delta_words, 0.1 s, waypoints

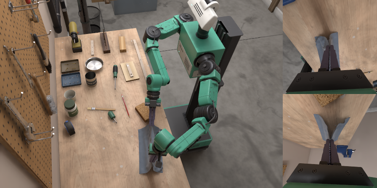R 93 1152 662, -3 72 -70, 100 1 -3, 2. L 92 1151 461, -14 99 0, -99 -14 2, 2. Camera 2134, 3 80 60, 100 -3 0

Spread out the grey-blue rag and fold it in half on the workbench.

R left 25 up 40 near 1 tipnear 1 cw 3 tipleft 3 close 2 L left 24 up 41 near 1 tipleft 9 open 3
